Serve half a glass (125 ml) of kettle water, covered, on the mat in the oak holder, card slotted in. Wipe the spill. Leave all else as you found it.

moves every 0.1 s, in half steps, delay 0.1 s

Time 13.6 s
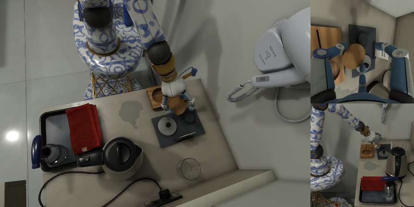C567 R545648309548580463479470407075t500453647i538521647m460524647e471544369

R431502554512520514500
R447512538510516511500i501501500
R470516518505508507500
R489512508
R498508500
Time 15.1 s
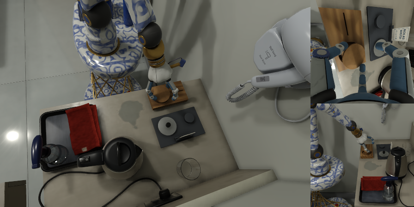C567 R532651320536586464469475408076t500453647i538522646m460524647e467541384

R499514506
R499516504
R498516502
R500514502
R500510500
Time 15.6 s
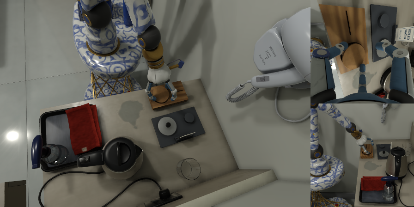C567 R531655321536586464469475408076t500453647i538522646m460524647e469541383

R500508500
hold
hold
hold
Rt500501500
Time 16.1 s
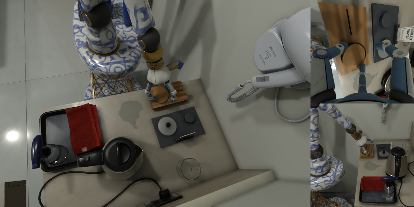C567 R531656321536586464469475408076t500453647i538522646m460524647e470541382

Rt500501500m500500499
Rt500499500i501501500m499501500
Rt500498500i502501500m498501500
Rt500497500i503502500m498501500
Rt500493500i507504500m494503500
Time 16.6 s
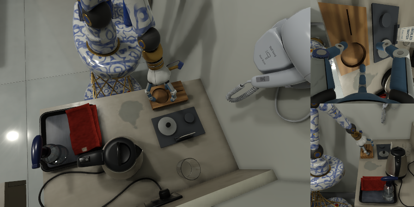C567 R531656321536586464469475408080t500451647i540523646m459525647e470541382

Rt500489500i512507500m490505500
Rt500489500i512507500m489505500
Rt500492500
Rt500494500m494503500
Rt500495500m495502500
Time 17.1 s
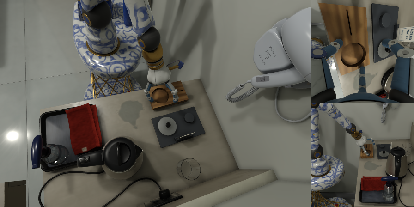C567 R532656321536586464469475408104t500440647i553531647m449530647e470541382

Rt500495499m495502499
Rm495501499
Rm495501499
Rm499500500
R498500498m502499500
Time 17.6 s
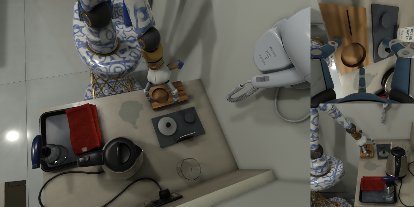C567 R532656322536586465469475408110t500438646i553531647m444532646e470541382

R498496498
R498494498
R500490498t500501500
R500484500t500502500
R500474498
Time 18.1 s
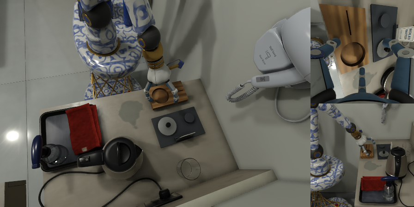C567 R531654321536586464469475408110t500436646i553531647m446531646e469541383

R501462496
R506460483504508497500
R509466464507518495500
R515474445509528493500
R517480433511534490500
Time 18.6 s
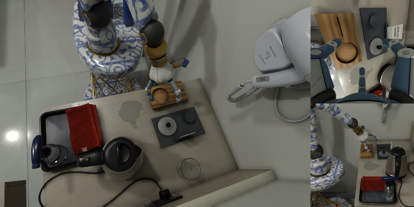C567 R533645316535587464461479410109t500437646i554531647m446531646e466541385

R518484429512536488500
R518486427512534488500
R520486426510534488500
R520486428511534490500e528514458
R518486429510536488500
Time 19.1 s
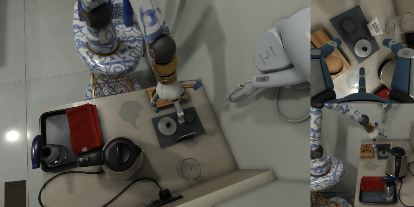C567 R537641297531588463433493426109t500437646i554531647m446531646e474543376

R518486429510536488500
R520486430510536488500
R520486428510534488500
R518486427510534488500
R518486429510534488500
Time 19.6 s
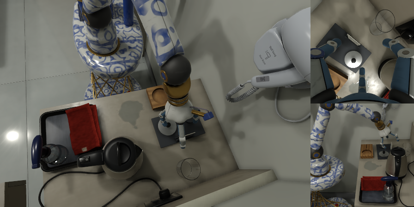C567 R542638278528589463413508452109t500437646i554531647m446531646e483548364

R519486431510534488500
R518484429510534488500
R519496431511532490500
R520520441507526493500
R516536455503518494500
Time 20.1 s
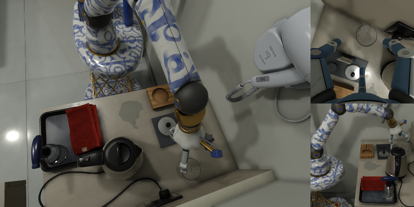C567 R547636259525590465404520482109t500437646i554531647m446531646e492558352

R511540474
R505530489500502498500
hold
R500502500
hold
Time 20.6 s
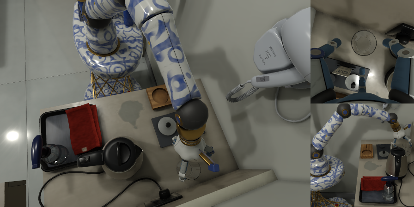C567 R549643254525590464403522488109t500437646i554531647m446531646e496564346

hold
hold
hold
hold
hold
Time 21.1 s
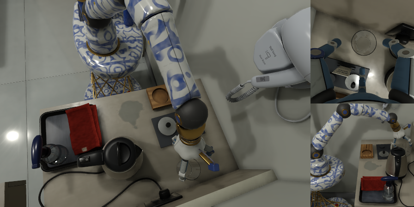C567 R549643254525590464403522488109t500437646i554531647m446531646e496564346

hold
R500506500t500506500i495497500m506497500
R500514498t500512500i490494500m511494500
R497526494t500511500i489494500m511494500
R497534492t500508500i490494500m511494500
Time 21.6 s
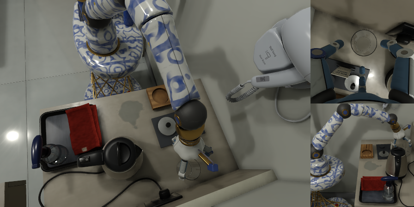C567 R549645254525590464403522488093t500445646i547527647m453527646e496564345

R499540492i491495500m509495500
R501538494t500504500i496497500m504497500
R501530496t500499500i499500500m500500501
R500520498t500503500i496497499m503498499
R500510500t500506500i493495499m507496499
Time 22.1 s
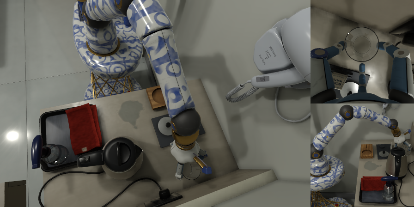C567 R548654253525590464403522488079t500450646i541524647m461522647e498568342

hold
Rt500508500i493494500m506497500
hold
Ri492493499
hold
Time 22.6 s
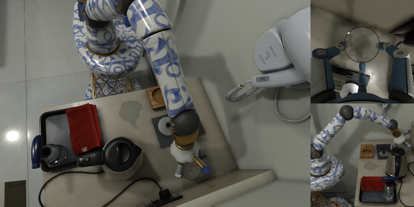C567 R549654253525590464403522488070t500452647i540524647m470518646e498568342

hold
R500500500
R500490500
R498476500
R498456502i494491499
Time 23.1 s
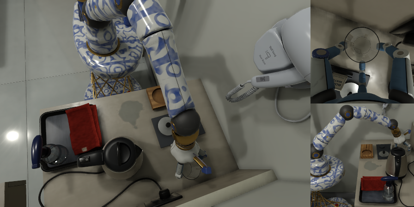C567 R549653253525590464403522488069t500452647i538525646m470517646e498568342

R495438511
R490420528500498500500
R485408549500496500500
R477412568500494500500
R471432583500494500500
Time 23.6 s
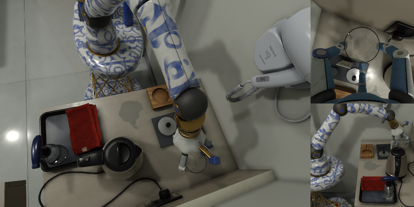C567 R546635260526590464404522486069t500452647i538525647m470517646e493559350

R467458596500494502500i495490499
R464480602500494502500
R462492606502494500500
R463498608502492500500
R463500610502492502500
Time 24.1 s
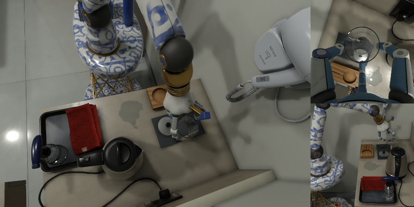C567 R538627286528589465405522480070t500452647i539524647m470517646e480546370

R463500610502492502500
R463504608502492502500
R463512608502492502500
R466534600502494500500
R470554587502496500500
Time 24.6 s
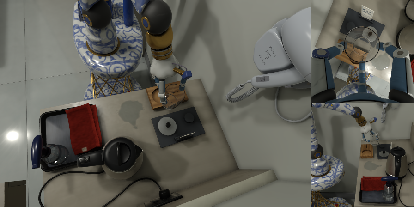C567 R529629314530590467406522474070t500452647i539524647m470517646e461540388

R477562568502496502500
R484556547
R491538523
R497522508500498500500
hold
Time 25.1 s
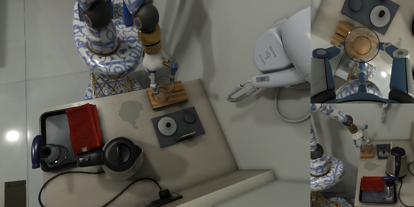C567 R524642327531590468407522471070t500452647i539524647m470517646e456540393

hold
hold
hold
hold
hold
